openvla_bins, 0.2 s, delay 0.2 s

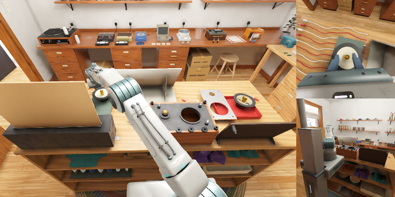R -324 -77 946, -20 25 95, 93 -26 27, 41. Base. Head -3 45. Camera 737, 0 -71 -70

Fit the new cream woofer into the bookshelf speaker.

128 132 132 128 128 128 96 128 128 128 128 128
